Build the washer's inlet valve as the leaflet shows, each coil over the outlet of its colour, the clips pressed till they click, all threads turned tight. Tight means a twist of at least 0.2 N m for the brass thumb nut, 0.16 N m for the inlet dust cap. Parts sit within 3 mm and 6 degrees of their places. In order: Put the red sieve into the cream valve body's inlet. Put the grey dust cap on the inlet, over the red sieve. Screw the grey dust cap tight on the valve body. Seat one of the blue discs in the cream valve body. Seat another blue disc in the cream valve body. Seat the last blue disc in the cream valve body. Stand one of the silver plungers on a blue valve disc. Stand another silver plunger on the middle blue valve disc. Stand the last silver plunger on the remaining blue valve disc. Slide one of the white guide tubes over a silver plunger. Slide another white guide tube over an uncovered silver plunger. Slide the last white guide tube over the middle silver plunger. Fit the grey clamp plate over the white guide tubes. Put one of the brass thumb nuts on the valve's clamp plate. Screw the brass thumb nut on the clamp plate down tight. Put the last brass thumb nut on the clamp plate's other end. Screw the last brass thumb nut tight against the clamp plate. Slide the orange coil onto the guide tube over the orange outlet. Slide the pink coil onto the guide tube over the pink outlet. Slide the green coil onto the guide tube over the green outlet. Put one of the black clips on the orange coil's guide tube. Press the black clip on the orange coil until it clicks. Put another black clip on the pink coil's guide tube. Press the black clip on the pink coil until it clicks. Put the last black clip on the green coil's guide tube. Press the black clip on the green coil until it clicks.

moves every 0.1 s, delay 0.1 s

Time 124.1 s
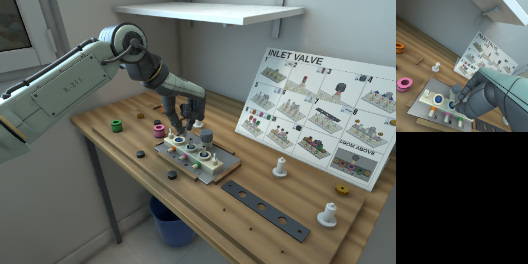C531 R488578393503600501584497555000t519544649i522569650m508553580r487550571e410542308

R490511522
R495512511501500500500
R498509504
R499505501t502507499i500494499
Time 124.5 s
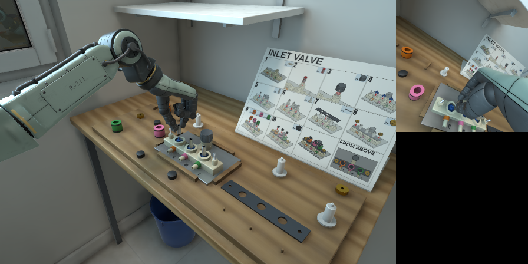C531 R485583400503600501584497555000t519544649i522569650m508553580r487550571e411542310

R500502500501500500500
hold
hold
hold
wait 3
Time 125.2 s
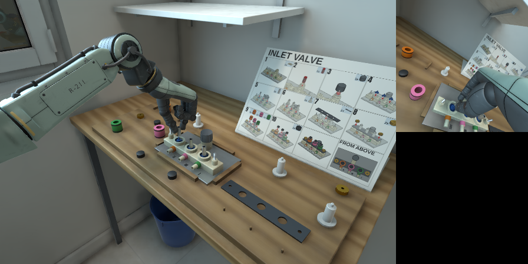C531 R485583400503600502584496555000t519545649i521570651m508553580r487550571e411542309

R499502499501500499500
R498504499502500498500
R498505499
R499506500
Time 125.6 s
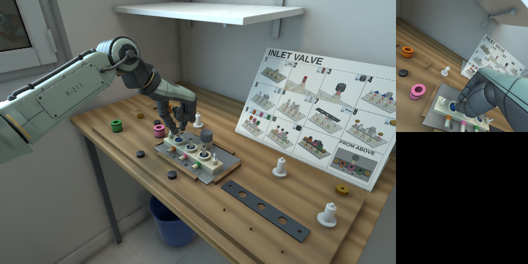C531 R484585399505600504583494555000t519545649i521570651m508553580r487550571e410542307

R500506500
R500506500
R500504500
hold
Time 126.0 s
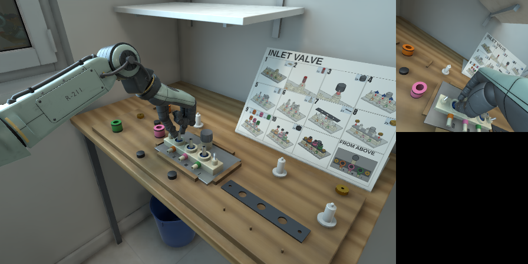C531 R484587399505600504583494555000t519545649i521570651m508553580r487550571e409542307

hold
Rt502505498i501495498
Rt500502500i500498500
Rt500499500i500501500
hold
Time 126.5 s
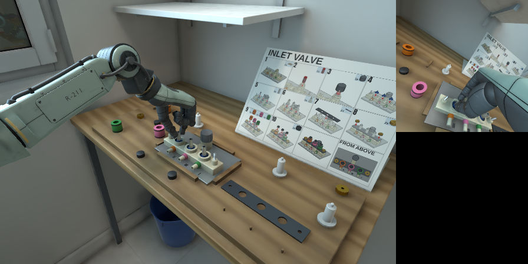C531 R484587399505600504583494555000t519544650i521570651m508553580r487550571e409542307

Rt500499500i500501500
Rt500499500i500501500
Rt500497500i499503500
Rt500494499i499506499m500500502r500499502
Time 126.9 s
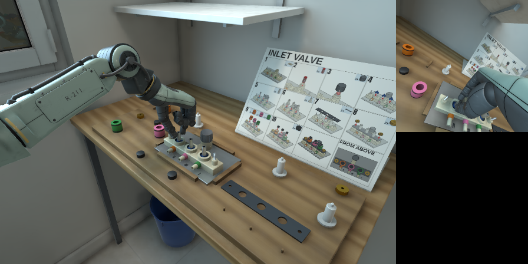C531 R484587399505600504583494555001t519542650i521572651m508553580r487550571e409542307

Rt500494499m500498504r500499505
Ri500503499m500498505r500499506
Rm500498505r500499505
R500499500m500500503
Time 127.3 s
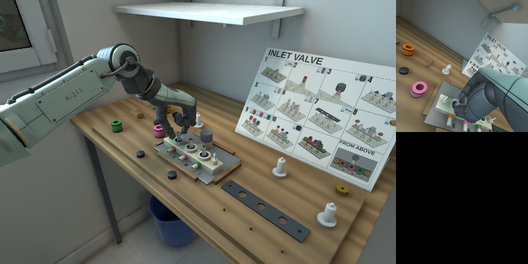C531 R484587399505600504583494555008t519536649i521576650m508551586r487549578e409542307

R500497500m500500503r500500502
R501493503m500501502
R503487507t501500500i500499500r500500501
R506486515m499501501
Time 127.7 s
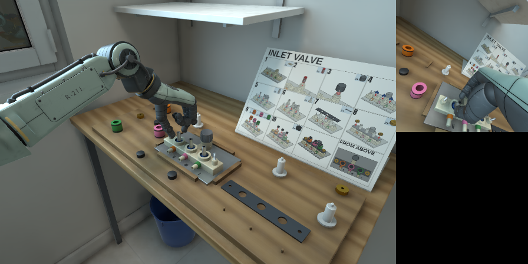C531 R485584401505600504583494555009t519536649i521577650m508551588r487549580e411542309

R511492525499500501500m499501501
R514497532t500496500i499504500
R515500534499500501500i499505500
R515501534499500502500
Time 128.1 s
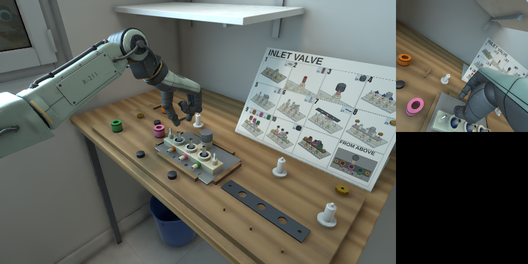C531 R489582412504600503584496555012t520534649i521578650m508552589r487548580e419540321

R515500534
R515501534500499501500
R515502533499499501500
R513503530
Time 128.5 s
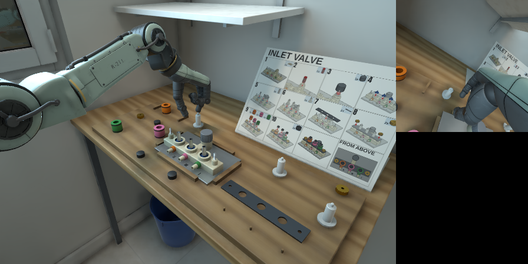C531 R495583428501600501583499555015t519532649i520581650m508552589r487548580e427534336

R509505522500500500500
R505506512
R502504505
R500502501
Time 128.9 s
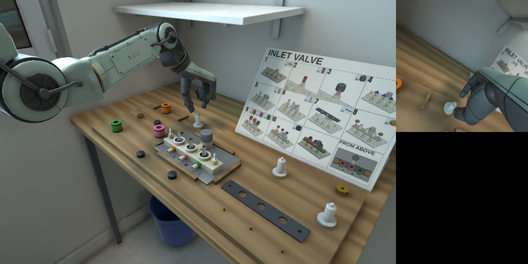C531 R499585436500600500583500555015t519532649i520581650m508552589r487548580e431531343

R500501500500500500500
hold
hold
hold
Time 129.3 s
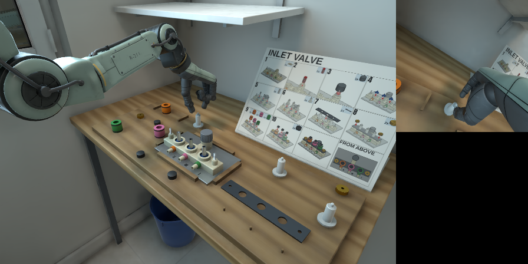C531 R499585436500600500583500555015t519532649i520581650m508552589r487548580e431531343

hold
hold
R500503499
R500508499
R499514500
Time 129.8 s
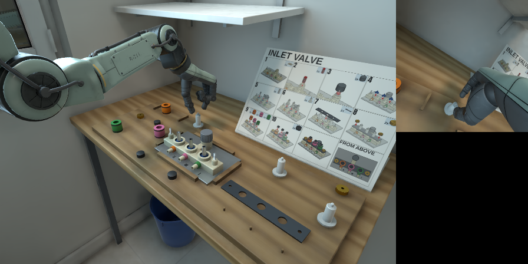C531 R499587436500600500583500555015t519532649i520581650m508552589r487548580e431531342

R499518500
R500516500
R500511500t500503500i500499500
R500505500t500506500i500496500
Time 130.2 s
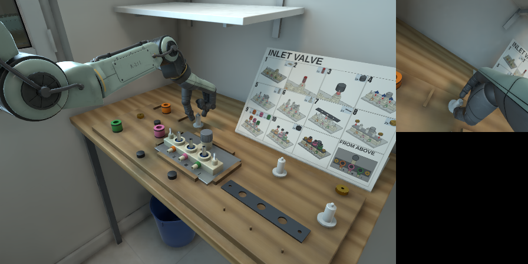C531 R498594436500600500583500555013t519534649i520580650m508552589r487548580e431531343

hold
Rt500504500i500496500
Rt500504500i501496500
Rt500504500i501496500
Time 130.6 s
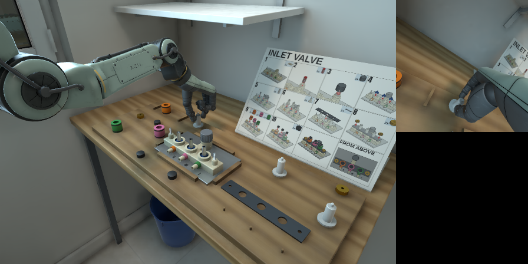C531 R499594436500600500583500555006t520539649i521576650m508552589r487548580e431531343

Rt500504500i500496500
Rt500501500i500499500
Rt500505498i500495498m500500498r500500498
Rt501506498i501494498m501500496r500500496
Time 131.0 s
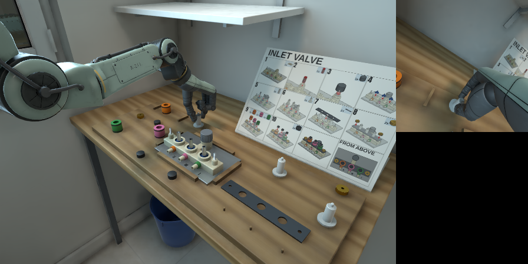C531 R499594436500600500583500555004t519540649i521574650m508552589r487548579e431531343

R500497500t501507498i501493498
R500493499i501494499m500500496r500500496
R498488494500500501500m500500496r500500497
R495485487m500500496r500500497
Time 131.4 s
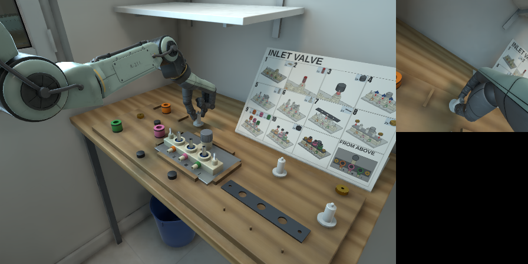C531 R498591435500600500583500555003t520541649i521573650m508553584r487549574e430532341

R491481479m500500496r500501497
R488479472499500501500
R488479468m500501497r500501498
R488480468499500502500
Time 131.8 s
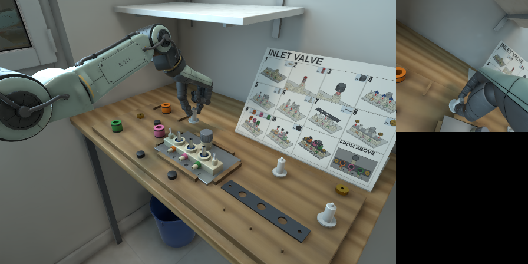C531 R494582423499600500583501555003t520541649i521573650m508553579r487550571e425536332

R487481468r500501498
R487482468498500501500
R487483468498500502500
R488484470
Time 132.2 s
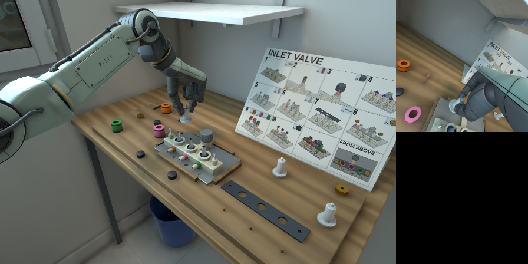C531 R488573407497600499583503555003t520541649i521573650m508554578r487551569e420540322

R491489476
R494495483498500501500
R496499491
R499501497499500501500
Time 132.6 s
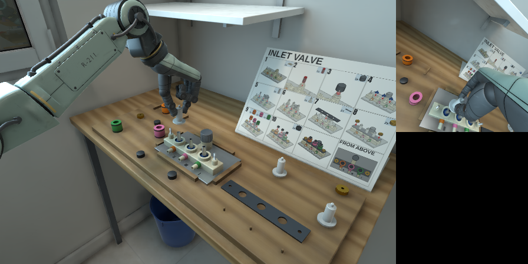C531 R486571401496600497583504555003t520541649i521573650m508554578r487551569e417541317

R500501499
hold
hold
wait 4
R499507499
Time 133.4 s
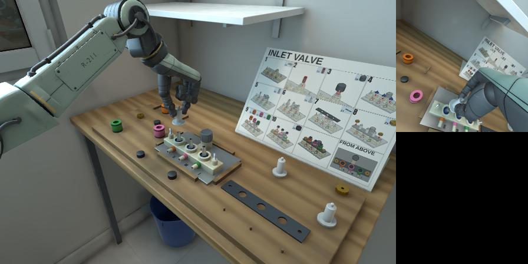C531 R486571400496600497583505555003t520541649i521573650m508554578r487551569e417541317

R498513499
R498514499
R499512499
R500509500
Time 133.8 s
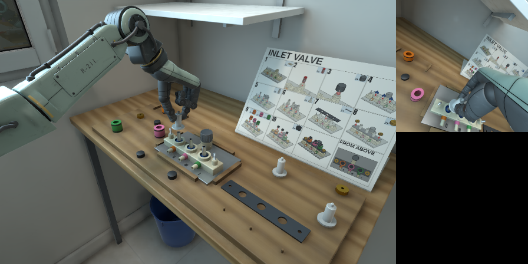C531 R485577400496600497583505555003t520541649i521573650m508554578r487551569e415541315

R500507500
R500509500
R500511500
R500510500
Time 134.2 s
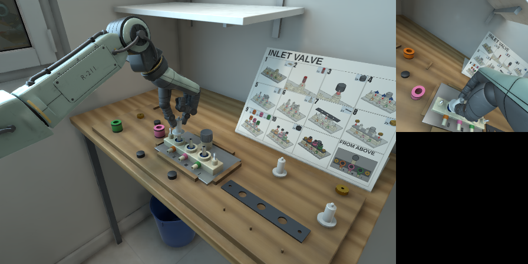C531 R485580400496600497583505555003t520541649i521573650m508554578r487551569e415541314

R500508500
R499506500
R499504500
R500503500
